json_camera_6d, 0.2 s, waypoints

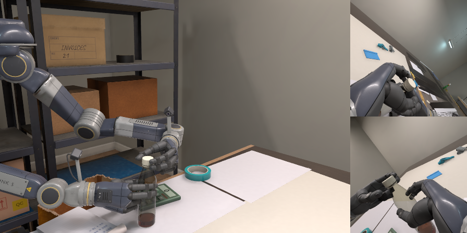R -84 197 815, 69 8 72, 72 1 -70, 39, tips 27 25 123, 24 81 125, 7 78 125, -10 43 56, -22 42 51. L -79 122 807, -73 24 -64, -68 -17 71, 44, tips 16 -20 124, 24 -80 125, 6 -78 125, -10 -40 65, -21 -39 59. Camera 499, 0 -97 -24
{"right": {"position": [-0.084, 0.197, 0.815], "rotation": [0.061, -0.997, 0.049, 0.718, 0.010, -0.696], "gripper": 0.039, "thumb": [0.027, 0.025, 0.123], "index": [0.024, 0.081, 0.125], "middle": [0.007, 0.078, 0.125], "ring": [-0.010, 0.043, 0.056], "little": [-0.022, 0.042, 0.051]}, "left": {"position": [-0.079, 0.122, 0.807], "rotation": [-0.060, -0.955, -0.291, -0.684, -0.173, 0.709], "gripper": 0.044, "thumb": [0.016, -0.020, 0.124], "index": [0.024, -0.080, 0.125], "middle": [0.006, -0.078, 0.125], "ring": [-0.010, -0.040, 0.065], "little": [-0.021, -0.039, 0.059]}}

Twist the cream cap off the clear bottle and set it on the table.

{"right": {"position": [-0.086, 0.212, 0.818], "rotation": [0.092, -0.994, 0.052, 0.722, 0.031, -0.691], "gripper": 0.024, "thumb": [0.021, 0.073, 0.097], "index": [0.021, 0.047, 0.116], "middle": [0.005, 0.048, 0.113], "ring": [-0.010, 0.043, 0.056], "little": [-0.022, 0.042, 0.051]}, "left": {"position": [-0.078, 0.122, 0.807], "rotation": [-0.059, -0.955, -0.291, -0.684, -0.174, 0.709], "gripper": 0.000, "thumb": [0.022, -0.073, 0.098], "index": [0.021, -0.049, 0.117], "middle": [0.005, -0.050, 0.114], "ring": [-0.010, -0.040, 0.063], "little": [-0.021, -0.039, 0.057]}}
